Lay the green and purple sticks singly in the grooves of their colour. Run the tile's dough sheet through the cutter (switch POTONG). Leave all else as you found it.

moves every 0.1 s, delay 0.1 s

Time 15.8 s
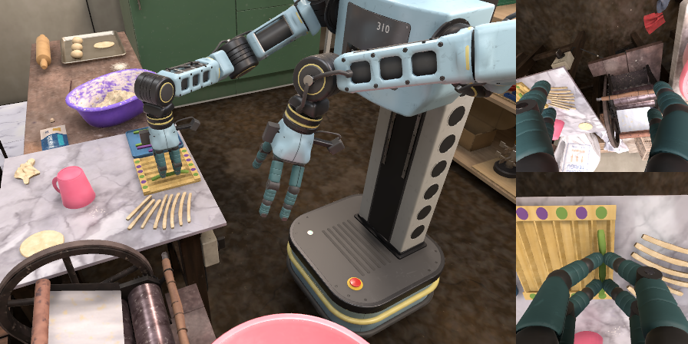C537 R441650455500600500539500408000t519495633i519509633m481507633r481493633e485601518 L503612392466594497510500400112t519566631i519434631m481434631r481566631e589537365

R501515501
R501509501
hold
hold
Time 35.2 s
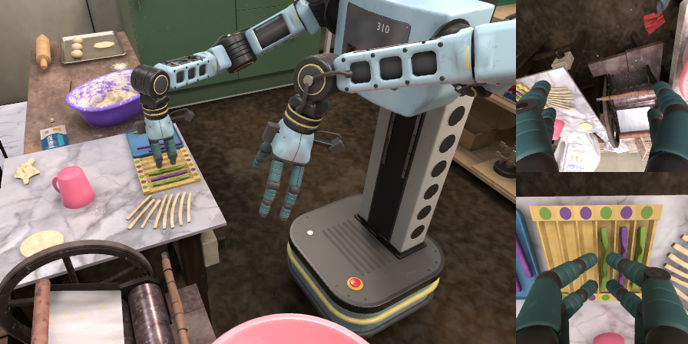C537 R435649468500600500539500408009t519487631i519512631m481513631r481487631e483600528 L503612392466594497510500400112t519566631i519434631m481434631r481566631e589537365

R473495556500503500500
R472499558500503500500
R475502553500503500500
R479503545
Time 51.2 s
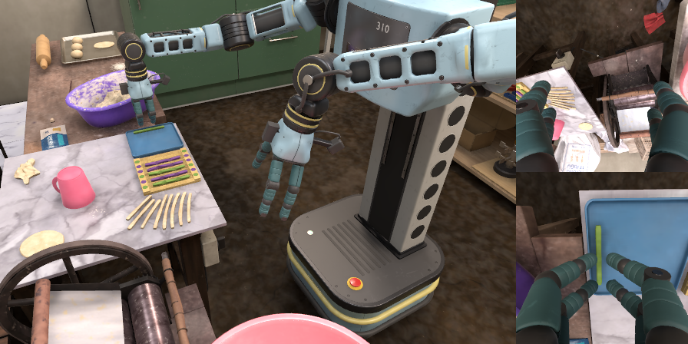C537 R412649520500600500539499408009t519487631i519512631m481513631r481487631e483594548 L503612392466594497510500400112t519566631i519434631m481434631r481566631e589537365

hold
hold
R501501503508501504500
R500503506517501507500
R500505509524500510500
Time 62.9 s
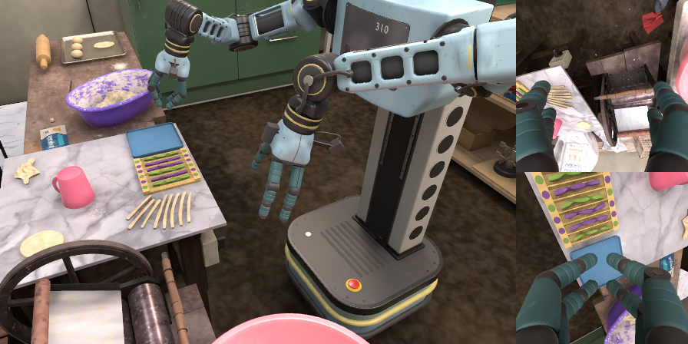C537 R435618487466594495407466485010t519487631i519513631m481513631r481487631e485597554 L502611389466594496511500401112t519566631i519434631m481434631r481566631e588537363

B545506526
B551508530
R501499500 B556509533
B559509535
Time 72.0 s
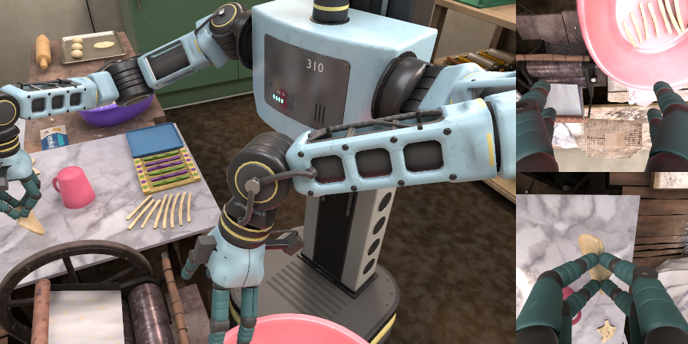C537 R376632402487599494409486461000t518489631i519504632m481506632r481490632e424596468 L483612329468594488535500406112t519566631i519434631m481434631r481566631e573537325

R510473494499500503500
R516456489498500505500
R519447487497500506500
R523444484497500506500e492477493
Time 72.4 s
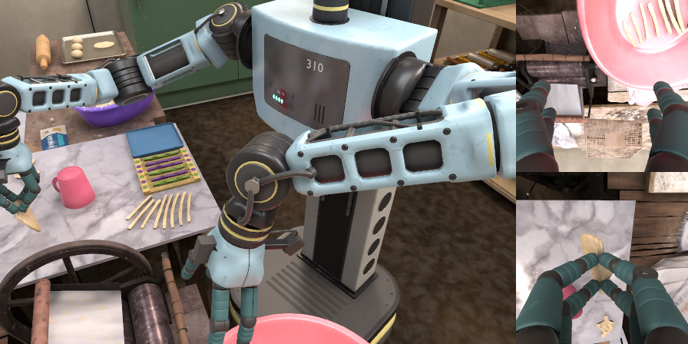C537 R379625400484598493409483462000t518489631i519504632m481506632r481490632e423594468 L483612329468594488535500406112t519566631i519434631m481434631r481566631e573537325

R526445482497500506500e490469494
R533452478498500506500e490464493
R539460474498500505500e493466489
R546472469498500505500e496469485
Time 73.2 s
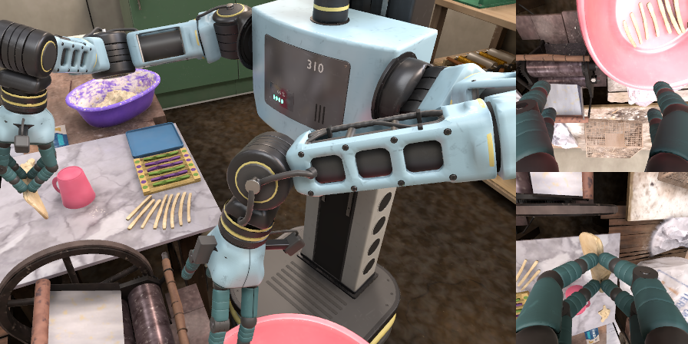C537 R402600383471595489413469463000t518489631i519504632m481506632r481490632e419575460 L483612329468594488535500406112t519566631i519434631m481434631r481566631e573537325

R553502464498500503500e510488465
R552507465498500503500e513495462
R551512465498499503500e516502461
R547524467e517508464
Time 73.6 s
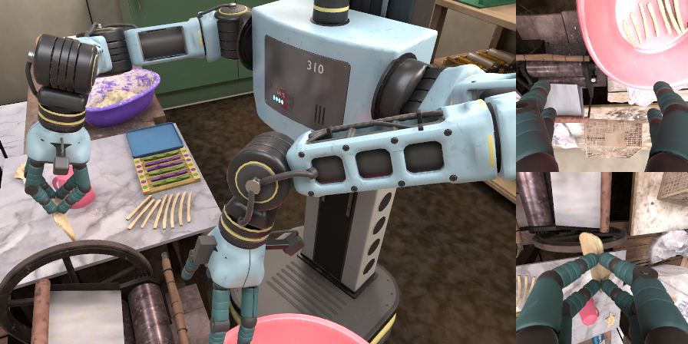C537 R420600370467594487414465464000t518489631i519504632m481506632r481490632e422571449 L483612329468594488535500406112t519566631i519434631m481434631r481566631e573537325

R541533470499500500500
R533541475500500499500
R526543480500500498500
R520541485
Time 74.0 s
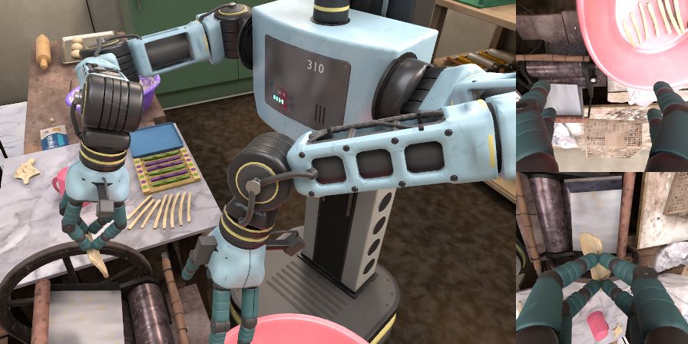C537 R434610359466593487414464463000t518489631i519504632m481506632r481490632e427574437 L483612329468594488535500406112t519566631i519434631m481434631r481566631e573537325

R516537489500500498500
R512529491
R509522493
R506513496
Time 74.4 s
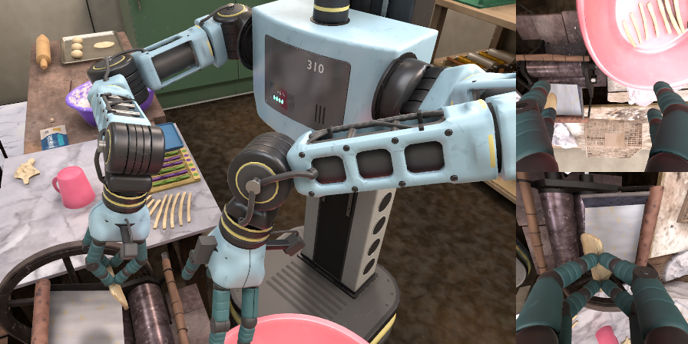C537 R440623354468594487414465463000t518489631i519504632m481506632r481490632e431580432 L483612329468594488535500406112t519566631i519434631m481434631r481566631e573537325

hold
R501501501
hold
hold
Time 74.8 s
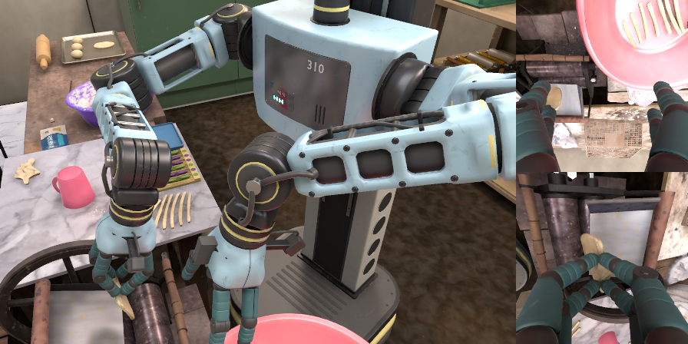C537 R441627353468594487414466463000t518489631i519504632m481506632r481490632e433582431 L483612329468594488535500406112t519566631i519434631m481434631r481566631e573537325

hold
R501508498
R502516496
R503524494
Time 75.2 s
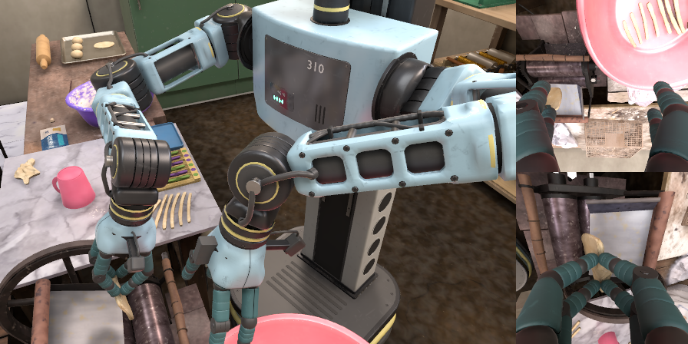C537 R441627353468594487414466463000t518489631i519504632m481506632r481490632e433582431 L483612329468594488535500406112t519566631i519434631m481434631r481566631e573537325

R503525494e506508496
R502527496e505508497
R501527498499499500500
R498526498
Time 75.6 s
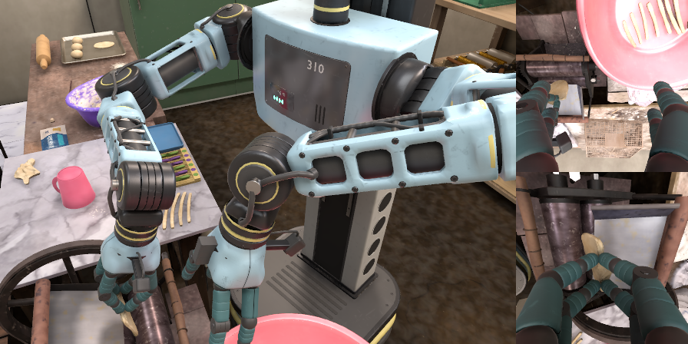C537 R442636350468594487414466463000t518489631i519504632m481506632r481490632e435585430 L483612329468594488535500406112t519566631i519434631m481434631r481566631e573537325

R495524497
R488519495499500501500
R482514493499500502500
R480511493499500502500
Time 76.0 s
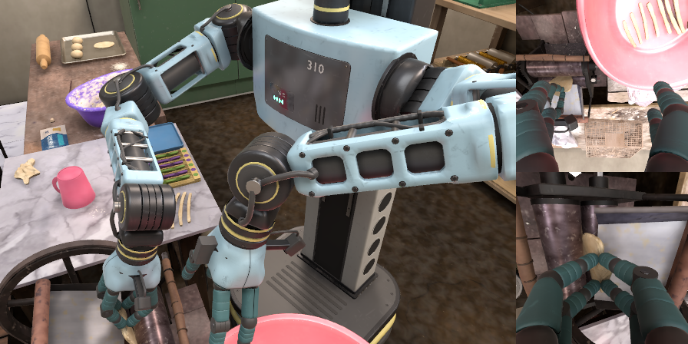C537 R441644349468594486414465463000t518489631i519504632m481506632r481490632e436588430 L483612329468594488535500406112t519566631i519434631m481434631r481566631e573537325

R483510494499500502500
R489507497
R494503499
hold
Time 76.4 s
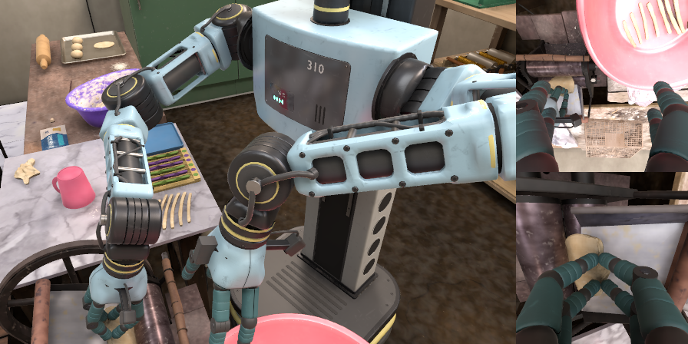C537 R435648347466593486415463463000t518489631i519504632m481506632r481490631e437589429 L483612329468594488535500406112t519566631i519434631m481434631r481566631e573537325

hold
hold
hold
Rt500502498i500497497m500497497r500504497
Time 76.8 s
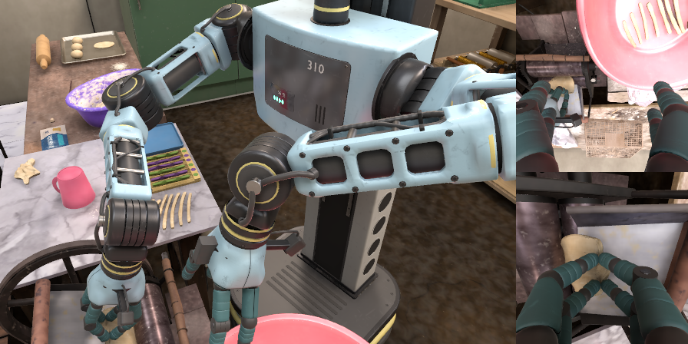C537 R434648346466593486415463463000t518489631i519503632m481506632r481490631e437589429 L483612329468594488535500406112t519566631i519434631m481434631r481566631e573537325

Rt500497499i500507499m500505499r500497499
Rt500493500i500514499m500511499r500492500
Ri500514500m500512500r500491501
Rm500509500r500492501
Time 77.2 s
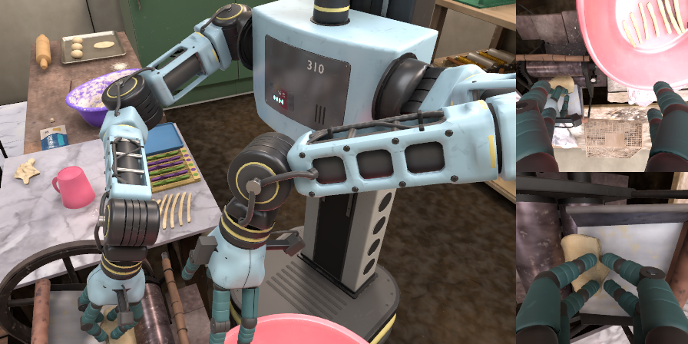C537 R434648346466593486415463463010t518485631i519511631m481512631r481487631e437589429 L483612329468594488535500406112t519566631i519434631m481434631r481566631e573537325

Rr500495500
Rr500498500
hold
hold
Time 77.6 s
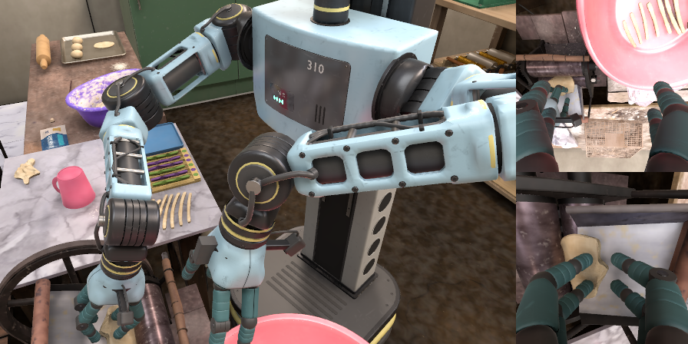C537 R434648346466593486415463463020t518482631i519518631m481518631r481481631e437589429 L483612329468594488535500406112t519566631i519434631m481434631r481566631e573537325

R501498501r500501500
R503491502
R505480503
R507466505
R507456507499499501500e492482501
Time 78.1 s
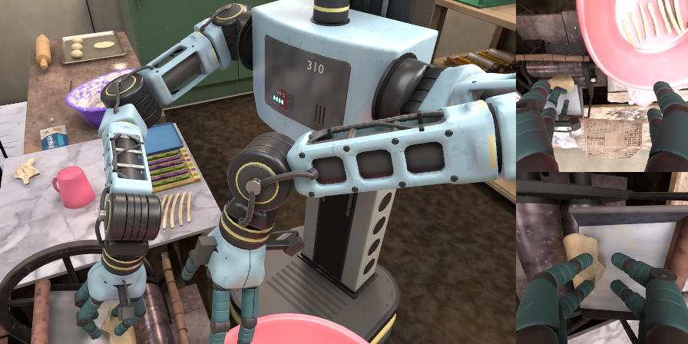C537 R435644347466593485415463463020t518482631i519518631m481518631r481482631e437588429 L483612329468594488535500406112t519566631i519434631m481434631r481566631e573537325

R505452508498495503500e488478506
R503454508496490505500
R499460508494484508500
R496465508492479510500
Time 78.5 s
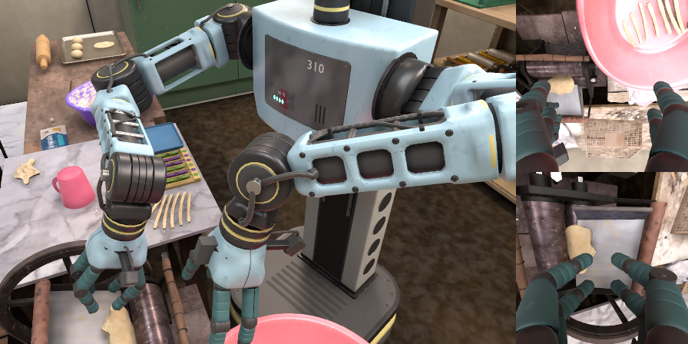C537 R437629349464591480419458459020t518482631i519518631m481518631r481482631e433582431 L483612329468594488535500406112t519566631i519434631m481434631r481566631e573537325

R493468508491477511500
R492471508491476511500
R492473507492479510500
R493477507494482509500
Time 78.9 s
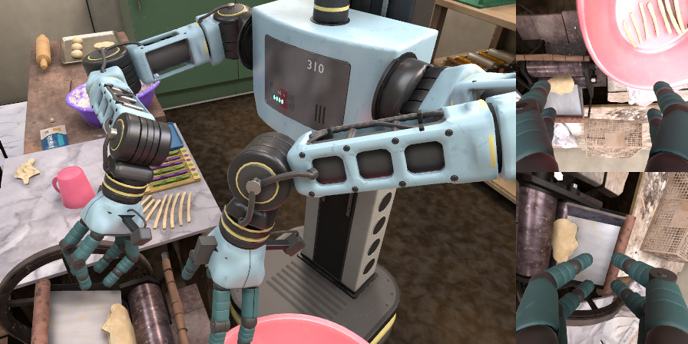C537 R435618351460583461438444445020t518482631i519518631m481518631r481482631e426578441 L483612329468594488535500406112t519566631i519434631m481434631r481566631e573537325

R494482505495486507500
R496486504496489505500
R498491503497493503500
R499495502
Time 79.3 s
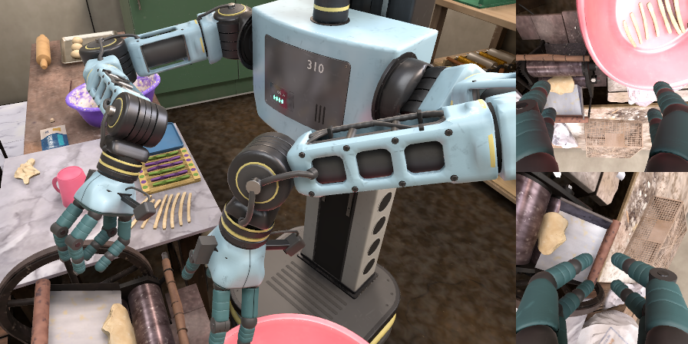C537 R433612352461577450453437439020t518482631i519518631m481518631r481482631e422576448 L483612329468594488535500406112t519566631i519434631m481434631r481566631e573537325

hold
hold
hold
B497501499
B489503498
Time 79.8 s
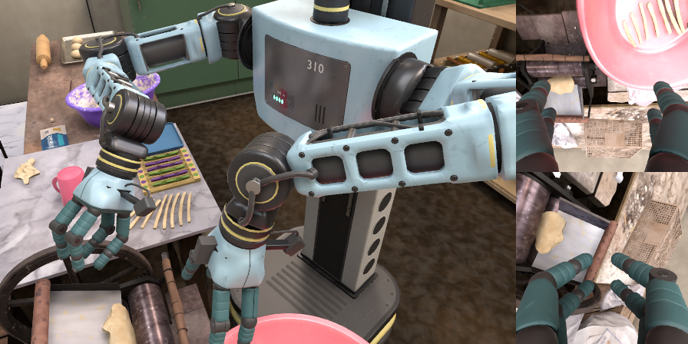C537 R432612352462577448454436439020t518482631i519518631m481518631r481482631e422576450 L483612329468594488535500406112t519566631i519434631m481434631r481566631e573537325

B477505496
B464508494
B453511491
B445513489
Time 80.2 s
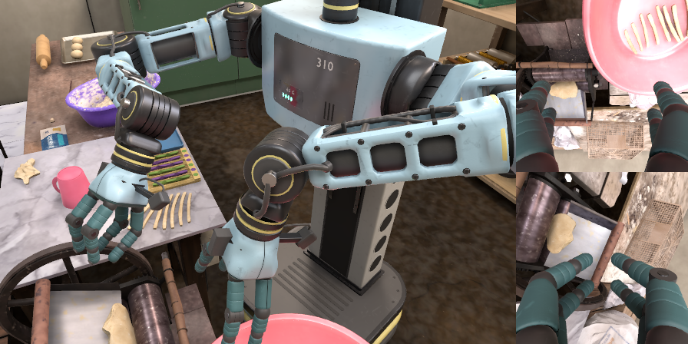C537 R439612357461577449453436439020t518482631i519518631m481518631r481482631e429576455 L489612334468594488534500406112t519566631i519434631m481434631r481566631e579537329

B439514488
B436515488
B435516488
B437515488
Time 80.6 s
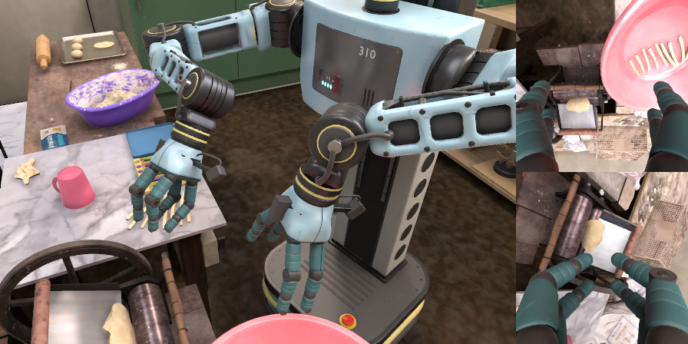C537 R458612373460577450451436441020t518482631i519518631m481518631r481482631e452576471 L508612349468594489531500405112t519566631i519434631m481434631r481566631e597537340

B442514489
B449512490
B458510492
B469507494
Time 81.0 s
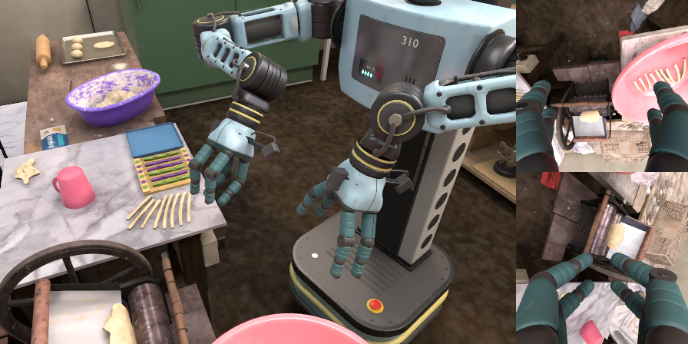C537 R479611389458576451450436442020t518482631i519518631m481518631r481482631e475576486 L527611362467594490528500404112t519566631i519434631m481434631r481566631e616537351

B481505497
hold
hold
hold
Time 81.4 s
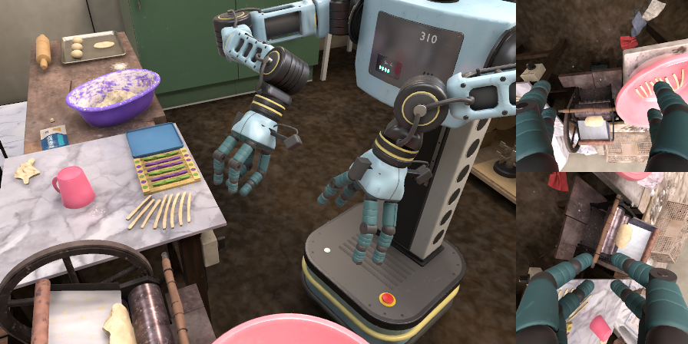C537 R486611394457577452449436443020t518482631i519518631m481518631r481482631e484576492 L535611367467594491527500404112t519566631i519434631m481434631r481566631e623537355

hold
hold
hold
hold
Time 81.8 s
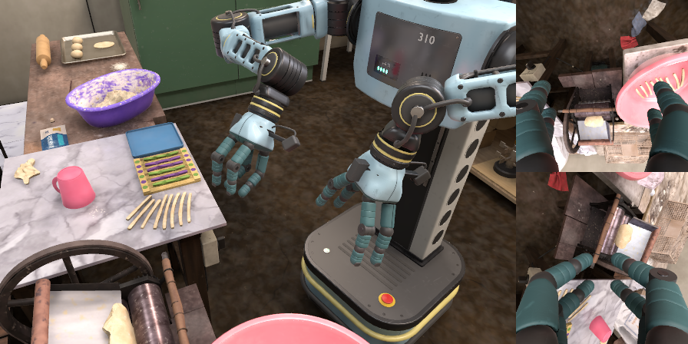C537 R486612393457577452449436443020t518482631i519518631m481518631r481482631e484576492 L534612366467594491527500404112t519566631i519434631m481434631r481566631e623537354

hold
R502512500499499497500t500497500i500503500m500503500r500497500
R504524500498497493500
R506537500497495490500r500497500
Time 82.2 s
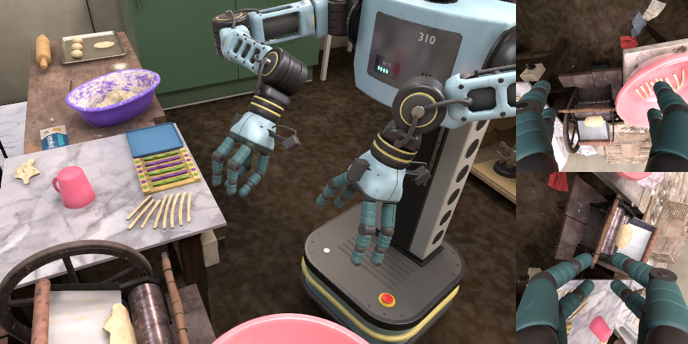C537 R486612393458577452449436443021t518482631i519518631m481519631r481482631e484576492 L534612366467594491527500404112t519566631i519434631m481434631r481566631e623537354

R508544501496494489500m500501500
R511550504497494490500
R514554508498494491500e503523515
R517556514500493494500
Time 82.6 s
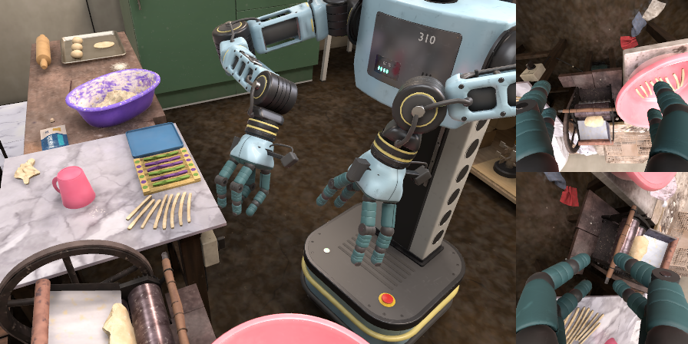C537 R488626393470579447445440442026t518479631i519521631m481521631r481479631e484584496 L534612366467594491527500404112t519566631i519434631m481434631r481566631e623537355

R520558519501492498500
R524558527503492504500
R526558533505492511500
R527556540507492519500e508522510
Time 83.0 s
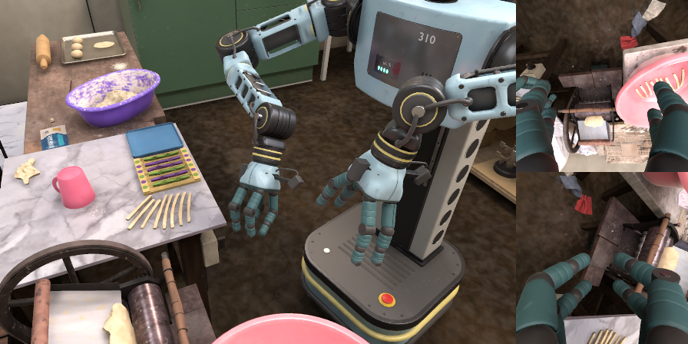C537 R495646399477581445448443437026t518479631i519521631m481521631r481479631e486592501 L534612366467594491527500404112t519566631i519434631m481434631r481566631e623537354

R526553544509491527500
R522547546510492534500
R517542545511492539500
R509536541512494542500
